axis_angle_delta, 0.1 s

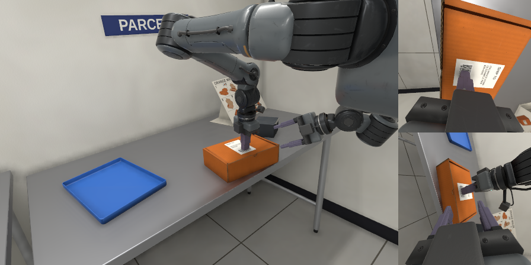R 335 45 160, 74 52 -43, 47 6 88, 60. L 451 122 94, 14 -4 -99, 98 13 14, 0. Base. Camera -260 565 490, 88 -32 -36, -37 -92 -9

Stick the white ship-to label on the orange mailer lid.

right position: 0.0 0.0 0.0
left position: -0.2 0.3 1.2; gripper: 4.0
base: 0.0 0.0 0.0
